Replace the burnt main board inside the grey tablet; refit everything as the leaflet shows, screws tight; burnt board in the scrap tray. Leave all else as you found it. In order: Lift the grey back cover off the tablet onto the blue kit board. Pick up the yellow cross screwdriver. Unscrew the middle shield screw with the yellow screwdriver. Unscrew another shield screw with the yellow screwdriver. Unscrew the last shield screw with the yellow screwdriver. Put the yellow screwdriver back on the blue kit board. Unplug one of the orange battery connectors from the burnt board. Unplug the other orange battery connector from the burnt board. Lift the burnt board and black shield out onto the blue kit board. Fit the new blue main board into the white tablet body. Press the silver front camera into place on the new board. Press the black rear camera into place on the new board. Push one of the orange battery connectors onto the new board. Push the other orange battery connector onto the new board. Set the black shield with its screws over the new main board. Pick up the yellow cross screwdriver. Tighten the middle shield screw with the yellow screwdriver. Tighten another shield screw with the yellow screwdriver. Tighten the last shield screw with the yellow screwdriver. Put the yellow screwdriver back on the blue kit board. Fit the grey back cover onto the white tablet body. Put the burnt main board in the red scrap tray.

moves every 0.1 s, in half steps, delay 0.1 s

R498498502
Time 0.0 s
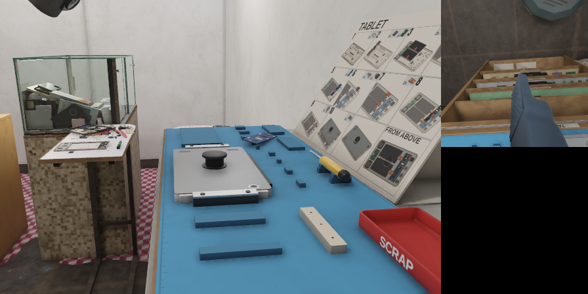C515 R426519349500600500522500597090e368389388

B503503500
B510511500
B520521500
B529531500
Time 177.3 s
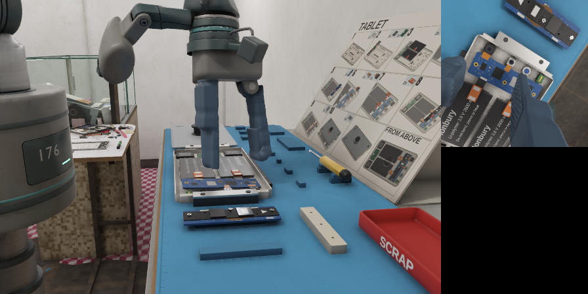C515 R493540364502598483405496469056e435407408

R499514490495528492500
R500512494
hold
R498496502
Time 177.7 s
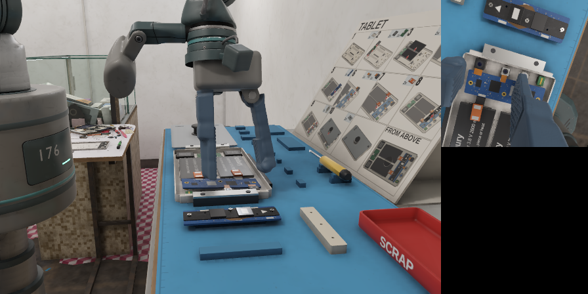C515 R494543362503598480401500487056e436408407

hold
hold
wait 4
R490504505
R483510507
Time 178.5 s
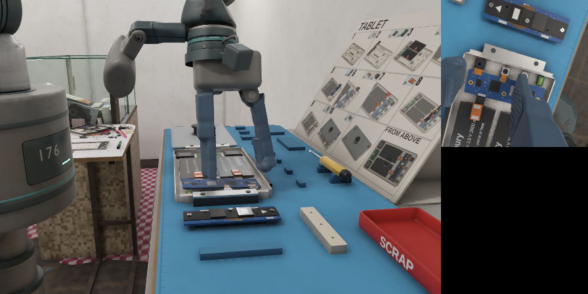C515 R494542362503598479401500486056e436408407

R484510505
R492506503
R498504502500502500500
hold
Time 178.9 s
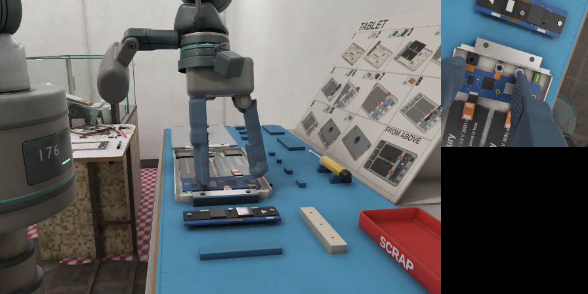C515 R491544362503598479401500486056e436408406

hold
R498502504
hold
R498502506
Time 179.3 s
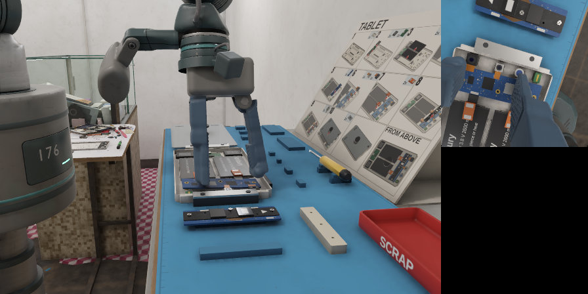C515 R491544362503598480401500487056e436408406

hold
hold
R497502508
hold
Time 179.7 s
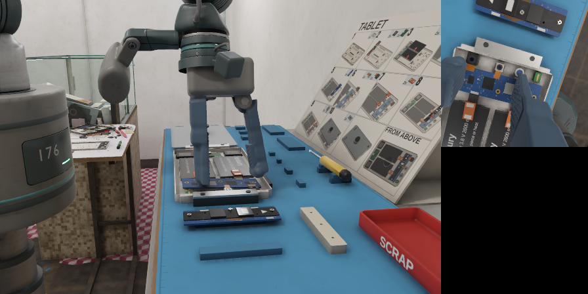C515 R491544363503598479401500487056e436408407

R499502508
hold
hold
R498496502
R498492502
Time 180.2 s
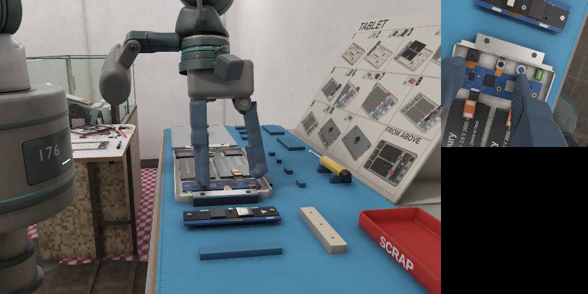C515 R491545364503598480401500487056e437408407

R500488502
R508486497
R515484493
R512488495
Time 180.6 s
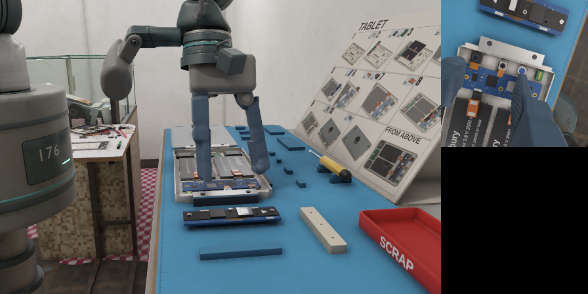C515 R492543363503598480401500487056e436408407

hold
hold
R502498502512500501500
R508500503528500504500
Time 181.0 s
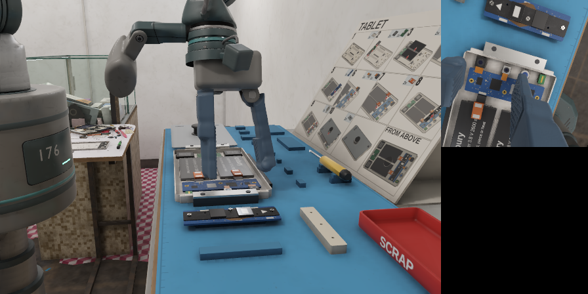C515 R494542363502598480401500487056e436408407

R512504505543500507500
R515504509549500506500
R515500509544500503500
R511498507532500501500
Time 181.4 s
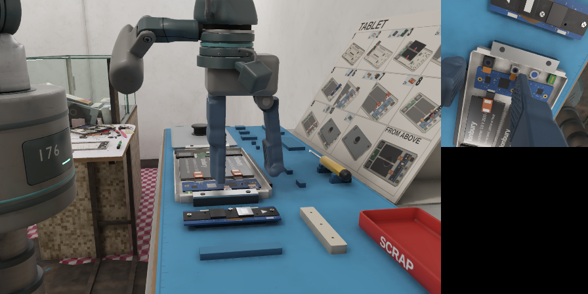C515 R497543363498600510401499487056e438414399

R502498506516500501500
R498498504506500500500
hold
hold
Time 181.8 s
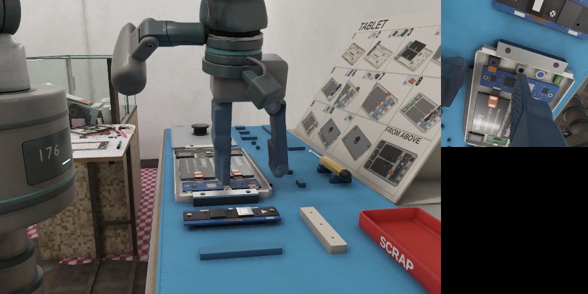C515 R498543364498598521401500487056e439419394

R500502502
R498506502
R498510504
R498510502
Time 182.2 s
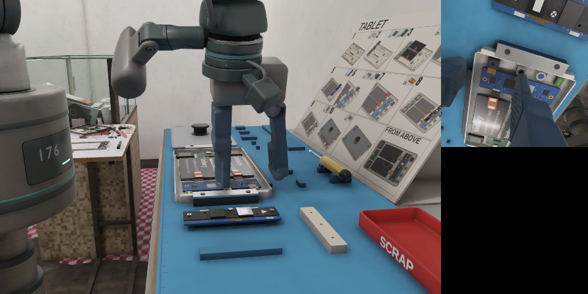C515 R498545364498598521401500487056e440420394

R498510502
R498514502
hold
R498510502500500502500
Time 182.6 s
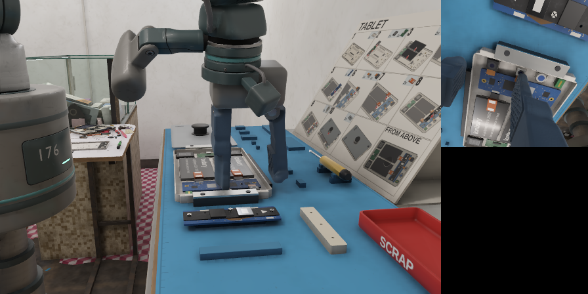C515 R498545364498598520401501487056e440421394

R498500502
R498488504
R498486504
hold
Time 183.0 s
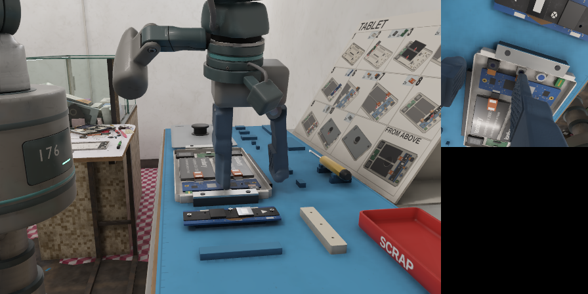C515 R498544364497598521401500487056e440420394

hold
hold
R510494503
R522492504
R533494507
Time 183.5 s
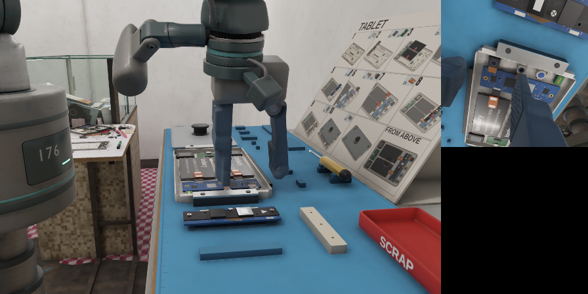C515 R498544364497598521401500487056e440420394

R537498507
R527502506
R514504503
R504508504
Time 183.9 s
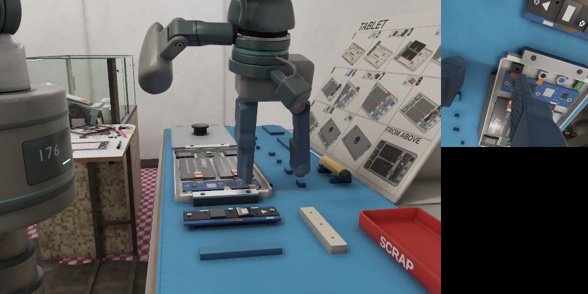C515 R505543365497598521401499487056e443424395

R500510502
R498510502
R498514502
hold
